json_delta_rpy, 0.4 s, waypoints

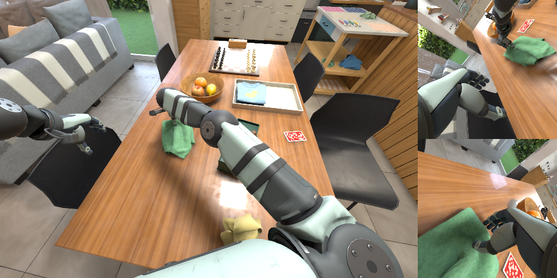R 673 9 788, -13 0 -99, 99 2 -13, 40, tips 13 13 104, 17 65 105, 3 66 106, -10 66 102. L 468 231 965, -1 0 -100, -97 26 1, 66, tips 12 0 104, 17 -78 105, 3 -79 105, -11 -79 102. Base. Head -15 52. Camera 128 -17 1310, 59 -16 -79, -26 -97 0

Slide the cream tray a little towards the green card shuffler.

{"right": {"position": {"x": 2.4, "y": -20.9, "z": 85.4}, "rotation": {"roll": 0.4, "pitch": -15.5, "yaw": -0.4}, "thumb": {"thumb_x": -0.2, "thumb_y": -0.1, "thumb_z": 0.1}, "index": {"index_x": 0.4, "index_y": 0.6, "index_z": 0.1}, "middle": {"middle_x": 0.0, "middle_y": -0.1, "middle_z": 0.0}, "ring": {"ring_x": -0.2, "ring_y": -0.1, "ring_z": 0.5}}, "left": {"position": {"x": -0.3, "y": -0.6, "z": 0.2}, "thumb": {"thumb_x": 0.1, "thumb_y": 0.0, "thumb_z": 0.0}, "index": {"index_x": -0.1, "index_y": -0.8, "index_z": 0.1}, "middle": {"middle_x": 0.1, "middle_y": -0.7, "middle_z": -0.2}, "ring": {"ring_x": 0.0, "ring_y": -0.1, "ring_z": -0.4}}, "head": {"pan": 0.1, "tilt": 0.0}}
